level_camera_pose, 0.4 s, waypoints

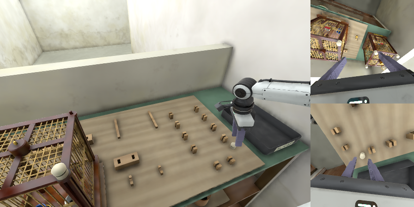R 361 512 420, 20 98 -3, 17 0 99, 45. L -461 158 -3, -36 87 35, -70 0 -71, 128. Base. Head -25 37. Camera 588, 0 60 80, 100 0 0
R590628355520598497517500599045 L385540249464587535430500429128 B500500500 E500500

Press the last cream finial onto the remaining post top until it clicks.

R590639355
